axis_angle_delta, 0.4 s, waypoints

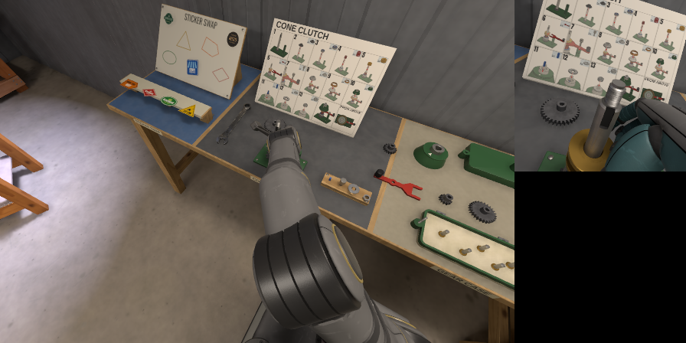R 441 377 920, 13 46 -88, 97 -26 1, 38, tips 13 5 105, 13 74 105, 6 37 60. Base. Camera 0 195 1459, 48 28 -83, 50 -87 0

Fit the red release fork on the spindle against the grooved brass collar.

position: 0.0 -0.4 1.0; rotation: -0.36 0.05 -0.93 1.1; gripper: 3.7; thumb: -0.1 0.1 0.0; index: 0.0 0.0 0.0; middle: 0.0 0.0 0.2
base: 0.0 0.0 0.0
